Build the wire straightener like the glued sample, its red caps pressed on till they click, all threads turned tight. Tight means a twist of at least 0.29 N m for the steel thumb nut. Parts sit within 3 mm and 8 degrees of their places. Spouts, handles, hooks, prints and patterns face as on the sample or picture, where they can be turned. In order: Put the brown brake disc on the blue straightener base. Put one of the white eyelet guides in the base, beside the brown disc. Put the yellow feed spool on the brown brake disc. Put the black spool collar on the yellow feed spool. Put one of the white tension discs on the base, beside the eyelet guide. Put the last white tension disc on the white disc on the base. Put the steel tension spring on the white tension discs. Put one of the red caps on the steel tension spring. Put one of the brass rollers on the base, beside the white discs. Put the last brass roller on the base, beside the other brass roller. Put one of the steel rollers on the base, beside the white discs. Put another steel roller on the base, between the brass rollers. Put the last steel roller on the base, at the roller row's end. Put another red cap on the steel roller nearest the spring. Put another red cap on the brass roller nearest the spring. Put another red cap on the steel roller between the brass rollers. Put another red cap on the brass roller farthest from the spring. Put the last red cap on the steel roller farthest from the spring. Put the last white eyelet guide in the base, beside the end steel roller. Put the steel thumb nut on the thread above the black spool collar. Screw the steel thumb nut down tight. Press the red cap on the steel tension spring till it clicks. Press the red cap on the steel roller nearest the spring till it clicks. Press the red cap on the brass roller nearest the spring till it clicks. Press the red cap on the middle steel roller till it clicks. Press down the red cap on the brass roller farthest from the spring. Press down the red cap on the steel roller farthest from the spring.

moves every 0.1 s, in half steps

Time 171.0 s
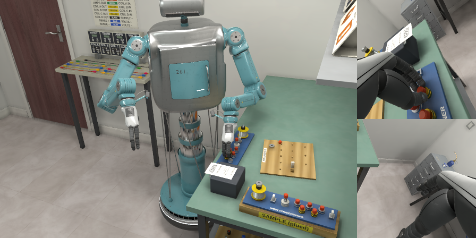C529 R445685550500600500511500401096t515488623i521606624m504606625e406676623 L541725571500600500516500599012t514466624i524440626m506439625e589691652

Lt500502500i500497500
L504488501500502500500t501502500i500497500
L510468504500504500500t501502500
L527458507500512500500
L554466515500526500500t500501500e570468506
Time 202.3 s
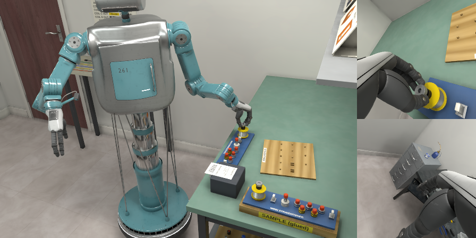C529 R379670525500600500511500401096t515488623i521606624m504606625e340660599 L567713613500600500412500453017t515471624i524439625m506439625e513681666

L498502500500502500500t501488497i499505498
hold
L498504500500514500500m500506497
L498504500500536500500
L498504500500562500500e520474574
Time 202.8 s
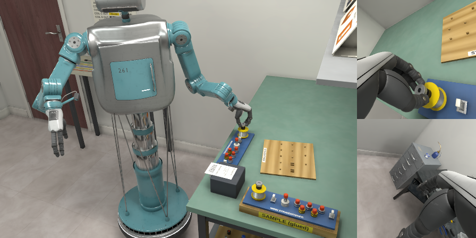C529 R379670525500600500511500401096t515488623i521606624m504606625e340660599 L567713613500600500405501469016t516470624i524439625m506439624e514680670

L498504500500584500500
L498504500500598502500
L498504500500604502500e557420609
L498504500500604502500
L498504500500604502500t499488497
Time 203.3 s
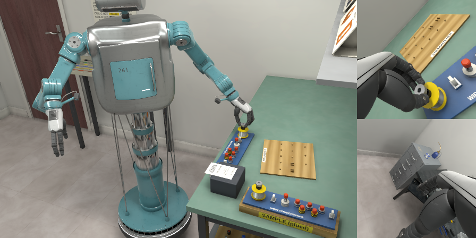C529 R379670525500600500511500401096t515488623i521606624m504606625e340660599 L567714613500600501415500553016t516470624i524439625m506439624e526663695

L498504500500604502500e600374555
L498504502500604502500e605370528
L498502502498582502500e576404505
L498502500498542500500
hold
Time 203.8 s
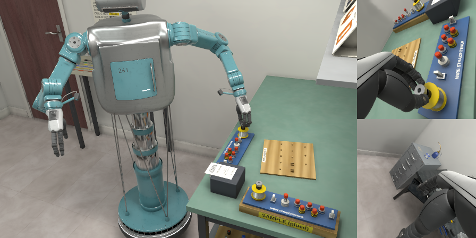C529 R379670525500600500511500401096t515488623i521606624m504606625e340660599 L567714613501600500465500593016t515470624i524439625m506439624e546638702

hold
hold
L500500500500500500500
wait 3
Lt499490497i500504499m500505498
L500502500500496502500t500496499i500502500m500502500e485518504
L500502500500476502500t500501500i500499500m500499500e450558508
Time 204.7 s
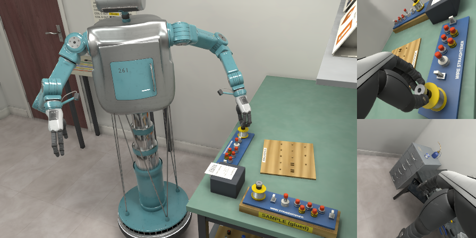C529 R379670525500600500511500401096t515488623i521606624m504606625e340660599 L567714613500600500464500593017t515470624i524439625m506438625e545639702

L500500500500452500500t500501500m500499500
L498500500500428500500t500502500i500498500m500498500
L500500500500412500500t500502500i500498500m500498500
L500498500500404500500t500503500i500497500m500498500
L500498498500404500500
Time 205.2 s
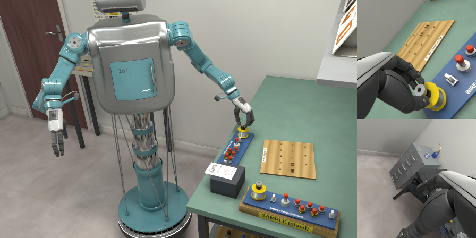C529 R379670525500600500511500401096t515488623i521606624m504606625e340660599 L567713613500600500415500552023t515474624i524436625m506435625e521666695

L498500498502404500500t500501500i500498500m500498500e444572408
L498500498502404498500i499498500m500498500e473552406
L500500498502404498500e501536409
L502500500502404500500e504530403
L504498501502404498500i500499500m500499500
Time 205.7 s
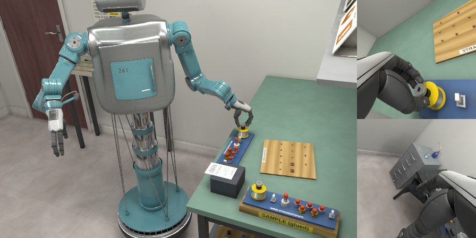C529 R379670525500600500511500401096t515488623i521606624m504606625e340660599 L567713613500600500405499469027t515475624i523433625m506433625e514679671

L502500498502410498500e489520395
L500500498502442500500
L500500500500478500500
hold
hold
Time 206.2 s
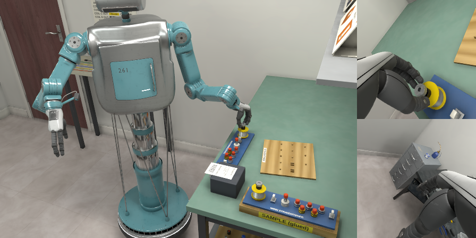C529 R379670525500600500511500401096t515488623i521606624m504606625e340660599 L567713613500600500427500431028t515475624i524432625m506432625e512682657

hold
L502500500t501495500i500504500m500505500
L502500500500506500500
L502502502500524500500t500495500i500504500m500505500
L500502502500548500500t500496500i500504500m500501500
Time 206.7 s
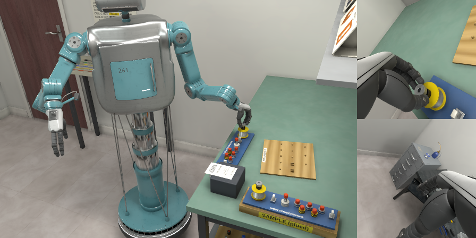C529 R379670525500600500511500401096t515488623i521606624m504606625e340660599 L567713613500600500422500437020t515471625i524436625m506436625e512682659

L500500502500572500500t500501500i500504500m500499500e516482586
L500500500500588500500t500498499i500501500m500501500
L500500500500594500500t500492498i500502499m500504499
L500500500500596500500t501486496i499504498m500506498e542442611
L500500502500598500500t500486496i499505498m500506497
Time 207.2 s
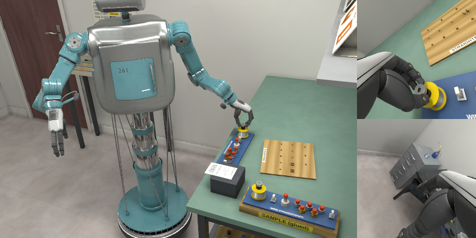C529 R379670525500600500511500401096t515488623i521606624m504606625e340660599 L567714613500600501400500508018t516470624i524437625m506437625e519673685

L502498502498598502500i499506498
L502498500498596502500m500506498e574398579
L502498500498596500500
L500498500500596500500e598378535
L500498500500590502500e587392511
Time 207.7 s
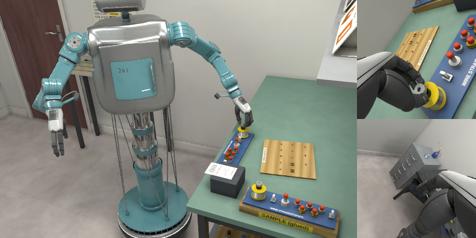C529 R379670525500600500511500401096t515488623i521606624m504606625e340660599 L567714614501600501442500582017t516469624i524437625m507437625e539646702

L502498500498558502500
hold
hold
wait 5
L502496500
hold
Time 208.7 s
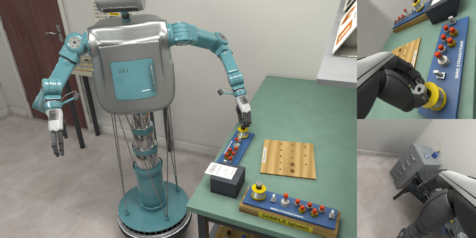C529 R379670525500600500511500401096t515488623i521606624m504606625e340660599 L567714614500600500464500593017t516469624i524437625m507437625e546638702

hold
hold
Lt500491498i499505499m499505498e494508501
L500498500500496500500t500497499i500502499m500502499e482524501
L500498500500476500500t500501500i500499500m500499500e450556506
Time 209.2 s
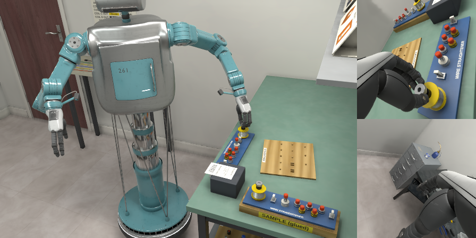C529 R379670525500600500511500401096t515488623i521606624m504606625e340660599 L567714613500600500462500592018t516470624i524437625m507437625e544640702

L500498500500452500500t500501500
L498498500500428500500t500501500i500498500m500498500
L498500500502414500500t500502500i500497500m500497500
L500502500502406500500t500502500i500497500
L500500498500404500500i500499500m500498500
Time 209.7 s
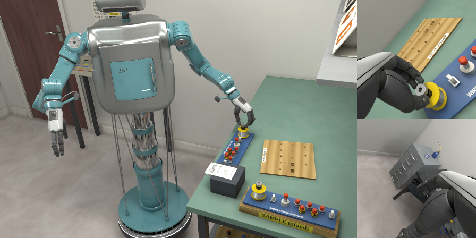C529 R379670525500600500511500401096t515488623i521606624m504606625e340660599 L567713614499600500411500545024t515472624i524433625m507433625e521665695

L498500498500404500500t500502500i500499500m500498500e444574410
L498500498502404500500m500499500e479552409
L500502500502404498500e505536412
L502502500502404498500
L502500500502404498500e490528391
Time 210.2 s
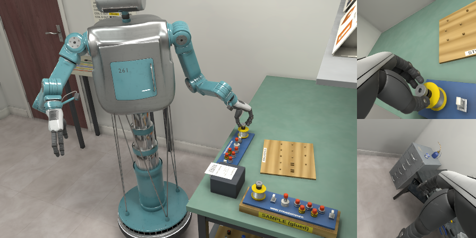C529 R380670525500600500511500401096t515488623i521606624m504606625e340660599 L567713613500600499408500460027t515474624i524432625m507432625e514679672

L500500498502410500500
L500500498502442500500
hold
hold
hold
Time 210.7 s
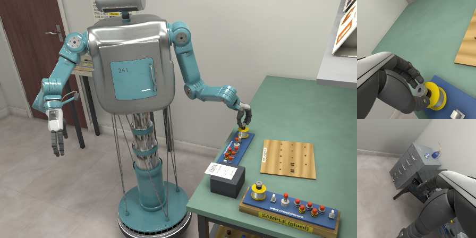C529 R379670525500600500511500401096t515488623i521606624m504606625e340660599 L567713613500600500427500432027t515474624i524432625m507432625e512682657

hold
hold
L500500500500500500500
L500502502
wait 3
Lt500495500i500504500m500505500
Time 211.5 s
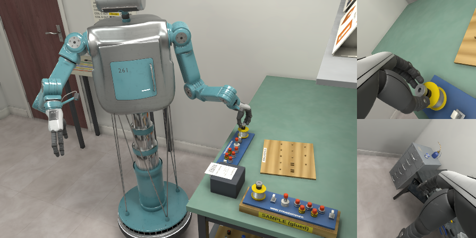C529 R379670525500600500511500401096t515488623i521606624m504606625e340660599 L567714613500600500427500432027t515474624i524432625m507432625e512682657

L502500498500506500500
L502500498500524500500i500504500m500506500
L500500500500548500500t500501500i499504500m500506500
L500500502500572500500i500504501m500500499e518482588
L500500500500588500500i500504500m500499499
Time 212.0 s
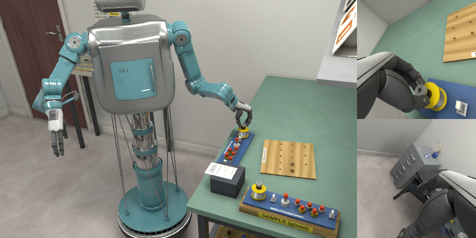C529 R379670525500600500511500401096t515488623i521606624m504606625e340660599 L568714613500600501406500466020t515473625i524438626m507438625e513680668

L500500500500594500500t500495499i500500499m500503499
L498500500498596502500t500489497i499502498m499506498e540442610
L500500500498596502500t501485496i499504498m499508498
L500500500498596502500i499506498
L500500500500596500500t500488497e574400577
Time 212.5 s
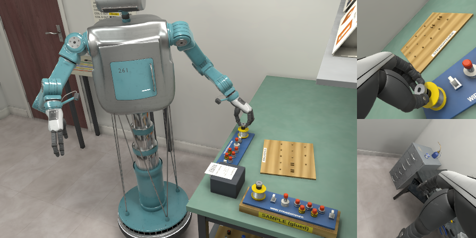C529 R379670525500600500511500401096t515488623i521606624m504606625e340660599 L567714613500600501413500550016t516470624i524438625m506439625e525665694

L500500502500596500500
L500500502498596502500m500507497
L500500502498588502500e585394510
L502498500498556502500e549440498
hold
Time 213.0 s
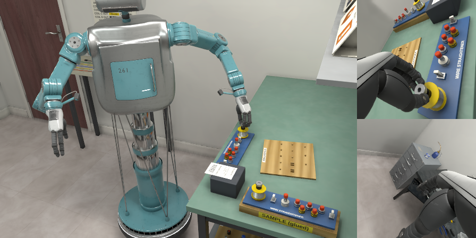C529 R379670525500600500511500401096t515488623i521606624m504606625e340660599 L567714613500600500465500594016t516470624i524438625m506439625e545639702

Lt498490498i499505499m500506498
Lt498492498i499504499m500505498
hold
Lt499496499i500502499m500503499
Lt500499500i501500500m500501500
L502500500500486498500t500501500i500499500m500499500e467538505
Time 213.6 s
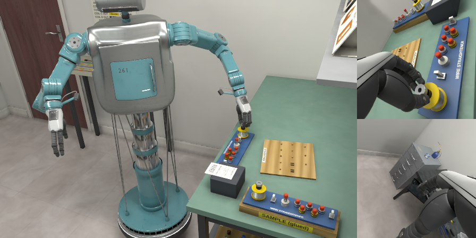C529 R379670525500600500511500401096t515488623i521606624m504606625e340660599 L567714613500600500464500593018t516471625i525438625m506439626e545639702

L500500500500464498500t500501500i500498500m500498500
L500500500500440500500t500502500i499497500m500497500
L500500500500420500500t500502500i500497500m500497500
L498500498500408500500t500503500i500497500m500497500
L498500498500404500500i500499500
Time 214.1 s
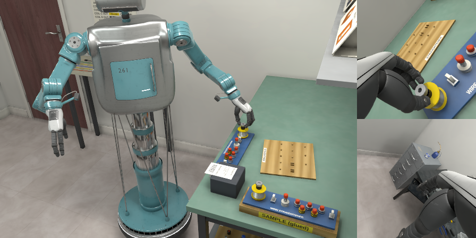C529 R379670525500600500511500401096t515488623i521606624m504606625e340660599 L567714613500600500420500560025t516474625i524434625m506435626e523663697

L498500498502404500500t500500499i500499500m500497500e434582412
L500500500502404500500t499500500e463562409
L500500498502404500500i500499500e493544410
L502500498502402498500t499500500e502534405
L504498499502402498500
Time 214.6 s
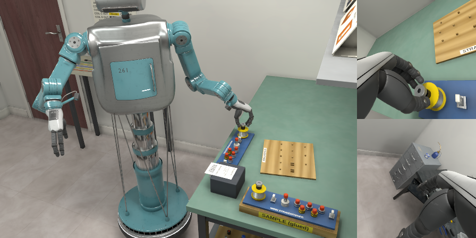C529 R379670525500600500511500401096t515488623i521606624m504606625e340660599 L567714613500600500405500468027t515475625i524433625m506432626e514678674

L502500500500404500500
L500500500502426500500
L500500500502462498500
hold
hold
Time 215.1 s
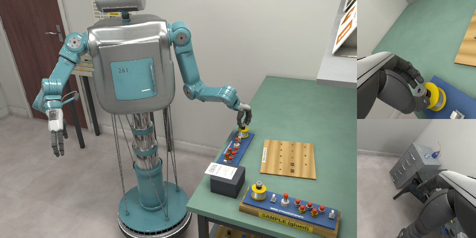C529 R379670525500600500511500401096t515488623i521606624m504606625e340660599 L567714613500600500427500431027t515474624i524432625m506432626e511682656

hold
Lt500497500i500502500m500503500
L500502500500506500500t500495500i500504500m500505500
L498500500500524500500m500505500e509496532
L498500502500548500500t500495500i500504500m500506500
L500500502500572500500t500501500i500504500m500501499
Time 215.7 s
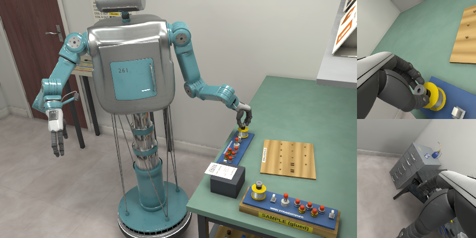C529 R379670525500600500511500401096t515488623i521606624m504606625e340660599 L567714613500600500416500445019t516471625i524436625m506437626e512681663

L502500502500588502500i500504500
L500500500500594500500e534456611
L500500500500596500500t500492498i499501499m500504499
L500500502500596502500t500486497i499503499m500506499
L500498502498596502500t501484496i499505498m500508498
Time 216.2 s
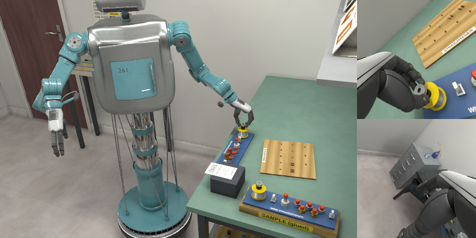C529 R379670525500600500511500401096t515488623i521606624m504606625e340660599 L567714613500600501403500525017t516470624i524438625m506438625e521669689

L500498502498596500500t500486496i499506498m500506498e576400582
L502500500498596500500m500507497
L502500500500598502500e600378535
L500498500500590502500e587392511
L502498500498556502500
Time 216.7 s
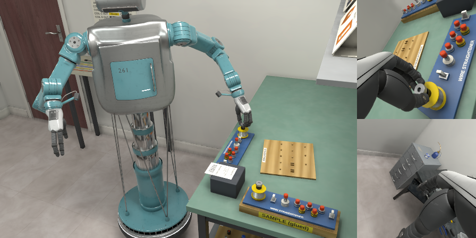C529 R380670525500600500511500401096t515488623i521606624m504606625e340660599 L567714614500600501456499590016t517469624i524438625m506438625e543642702

hold
L502498500500504500500
hold
hold
L500498500500498500500t499494498i499503499m500504498e487514504
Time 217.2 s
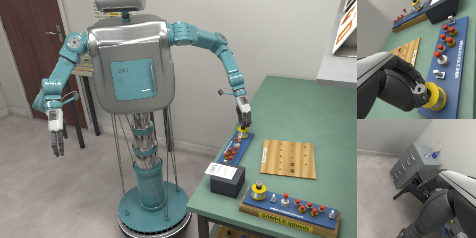C529 R379670525500600500511500401096t515488623i521606624m504606625e340660599 L567714614500600500465500594016t517469624i524438625m506438625e546638702

L500498500500494500500t499500500i500501500m500500501e475528506
L500498500500476500500t500501500i500499500m500499500e448558506
L500500500500454500500t500501500i500498500m500498500
L500500500500430500500t500501500i500497500m500498500
L500500500500412500500t500502500i500497500m500497500
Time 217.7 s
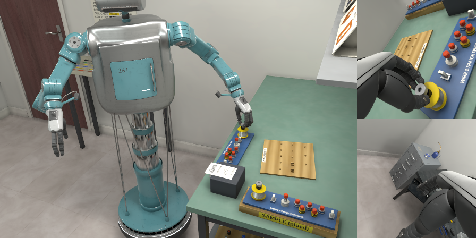C529 R379670525500600500511500401096t515488623i521606624m504606625e340660599 L567714614500600500438500578021t516472624i524435625m506436626e531655702

L498500498500404498500t501503500i500497500
L498500498500402498500e419592415
L498500498502404500500t500501500m500498500e454568411
L500500498502404500500t499500500e486546413
L502500498502404500500e499538409
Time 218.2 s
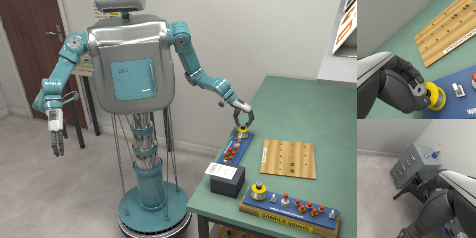C529 R379670525500600500511500401096t515488623i521606624m504606625e340660599 L567714613499600500400499503027t516474624i524432625m506433626e514676681

L502500500500404498500t499500500
L500500500502404498500e484532390
L500500498502410500500
L500500498502442500500
hold
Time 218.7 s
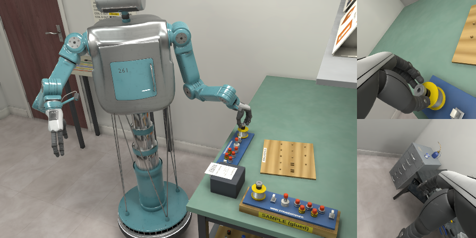C529 R379670525500600500511500401096t515488623i521606624m504606625e340660599 L567714613500600500426499433027t516474624i524432625m506432626e511682657

L502500502
L502500500500500500500
hold
L500500500t499495500i500505500m500506500
L500500502500502500500
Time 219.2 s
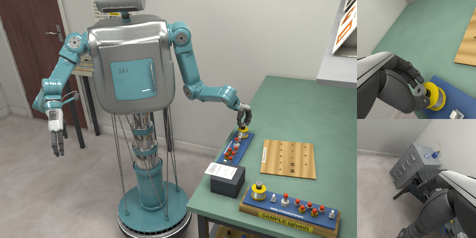C529 R379670525500600500511500401096t515488623i521606624m504606625e340660599 L567714613500600500427500432025t515474625i524433625m506434626e511682656

L500502502500514500500t500495500i499505500m500506500
L500502500500536500500t500500499i499505500m500501500
L500500500500560500500i500505500e512488573
L500500500500580500500t500495499i500502500m500503499
L500500502500592500500t500489498i499502499m500506498
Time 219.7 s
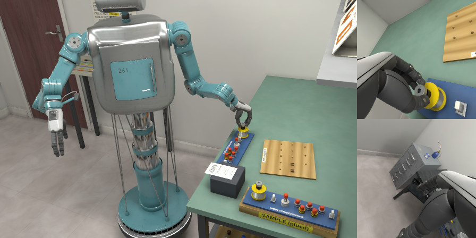C529 R379670525500600500511500401096t515488623i521606624m504606625e340660599 L567714613500600500406500465019t516472624i524439626m506437626e513680670

L498500502500596500500t500486497i499504498m500507497e535450615
L500500502498596500500t500486496i499505497m500507497
L502500502498596502500i499506498
L502500502500596500500e570408589
L502498500500596500500
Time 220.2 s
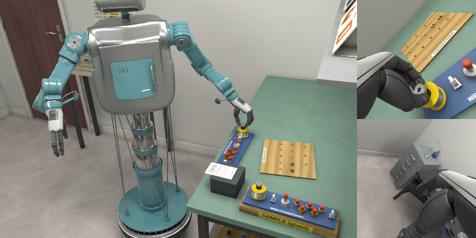C529 R379670525500600500511500401096t515488623i521606624m504606625e340660599 L567714614500600501413500549016t517469624i524438625m507438626e526663696

L502500500500596502500
L502500502498596502500e595380524
L502498500498576500500e570412506
L502498500498538500500t498489497i499507498
hold
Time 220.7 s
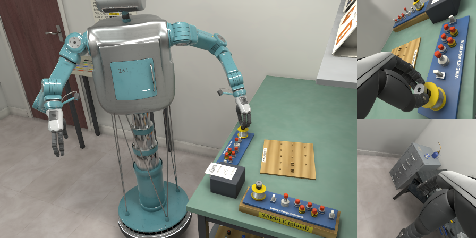C529 R380670525500600500511500401096t515488623i521606624m504606625e340660599 L567714614500600500464500593016t516469624i524438626m507438626e545639702

hold
hold
hold
hold
Lt500494499i499503499m500504499e494506501
L502500500500494500500t500499500i499500500m500501500e481520503
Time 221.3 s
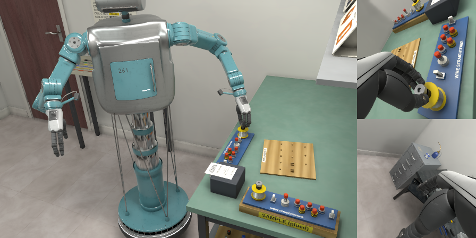C529 R379670525500600500511500401096t515488623i521606624m504606625e340660599 L567714614500600500465500594017t516470624i524438625m507438626e544640702

L502500500500476500500t500501500i500499500m500499500e451556504
L500500502500454500500t500501500i500498500m500498500
L500500500500430500500t500502500i500498500m500497500
L500500500500412500500t500503500i500497500m500497500
L498500498500404500500t500504500i500497500m500497500
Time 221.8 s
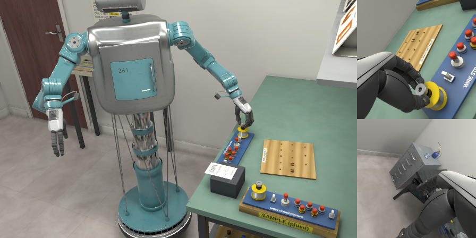C529 R379670525500600500511500401096t515488623i521606624m504606625e340660599 L567714614500600500426500567023t516473625i524435626m507434626e524661699

L498500498502404500500t500502500i500497500m500497500e427586417
L498500498502404500500e458564414
L500500498502404500500t500499500e490544415
L502500498500404498500m499500499e495540408
L502500498502404498500
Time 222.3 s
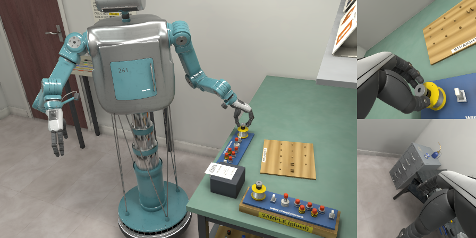C529 R379670525500600500511500401096t515488623i521606624m504606625e340660599 L567714613500600499401500486027t516474625i524432626m507432626e514677677

L500500498502404500500
L500500498502410500500e488518392
L500500500502442498500
L502500500502478498500
L500500502
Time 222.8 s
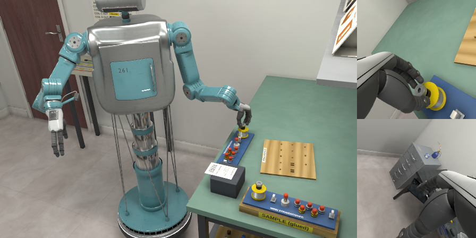C529 R379670525500600500511500401096t515488623i521606624m504606625e340660599 L567714613500600500427500432027t516474625i524432626m506432625e510682656

hold
hold
Lt499494500i500506500m500505500
L502502500500506500500
L500502500500524500500i500506500
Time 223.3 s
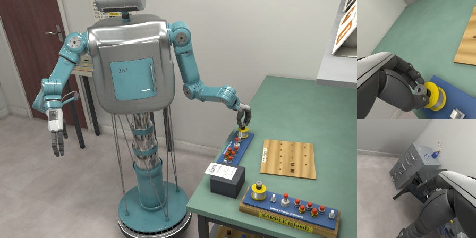C529 R379670525500600500511500401096t515488623i521606624m504606625e340660599 L567714613500600500425500434020t515471625i524437626m506436625e510682657

L500500500500548500500t500500499i500507500m500505500
L500500502500572500500t500497499i500502499m500501500e516484588
L500500502500588500500t500492498i499503499m500502499
L500500502500594502500t501486497i499504498m500503498
L500500500498596502500t501484496i499507498m500504498e540444612
